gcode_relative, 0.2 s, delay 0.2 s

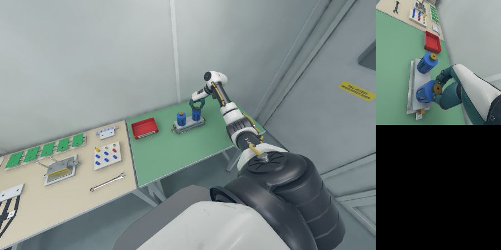R 522 -437 144, 0 0 -100, 64 77 0, 18, tips 14 31 123, 23 65 125, 5 63 124, -10 42 56, -22 42 51. Base. Head -34 50. Camera 57 -50 701, 53 -36 -77, -56 -83 0

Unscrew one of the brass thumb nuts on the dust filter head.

G91 G1 X0.3 Y1.1 Z-0.1 A0.5 B0.0 C5.1 S4.0
M100 (thumb) -3.8 -24.7 11.9
M100 (index) 2.1 13.1 5.0
M100 (middle) -0.1 11.4 4.9
M100 (ring) 0.2 -1.4 0.3
